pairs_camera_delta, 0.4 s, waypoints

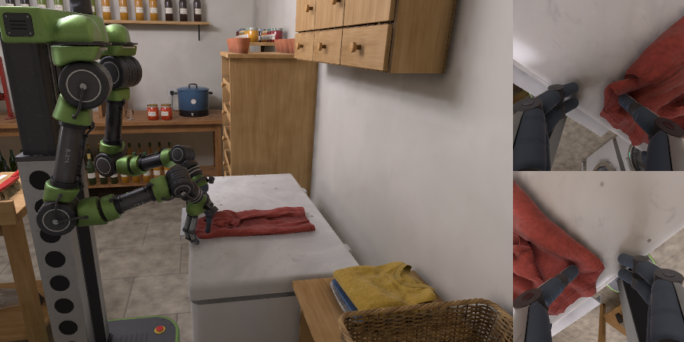R -190 216 1261, 3 92 38, -53 34 -78, 53, tips 0 -36 145, 12 34 147, -12 34 147. L -211 162 1414, 7 96 26, 74 12 -66, 54, tips 0 36 145, 12 -35 147, -12 -35 147. Base. Camera 1484, 1 -95 -32

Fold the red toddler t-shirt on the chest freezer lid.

R: position x=+0 y=+2 z=+1 rotation rx=+0.2 ry=+0.0 rz=+0.0 grip=+2 thumb thumb_x=+0 thumb_y=+0 thumb_z=+0 index index_x=+0 index_y=+2 index_z=+0 middle middle_x=+0 middle_y=+2 middle_z=+0 | L: position x=-2 y=+2 z=-1 rotation rx=+0.0 ry=+0.0 rz=+0.1 grip=+1 thumb thumb_x=+0 thumb_y=+0 thumb_z=+0 index index_x=+0 index_y=+0 index_z=+0 middle middle_x=+0 middle_y=-2 middle_z=+0 | base forward=+0 left=+0 turn_left=+0.0
